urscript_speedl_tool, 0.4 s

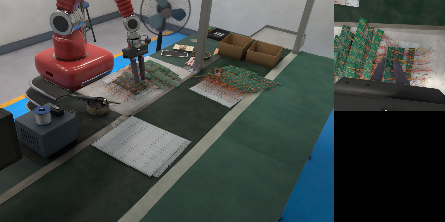R -85 759 1439, 17 97 -15, -66 0 -75, 32. Camera 789, 4 55 84, 100 -7 0

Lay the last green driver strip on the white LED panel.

speedl(in_tool([0.011, 0.000, -0.047, 0.00, 0.00, 0.00]), a=5)
rq_move(191)
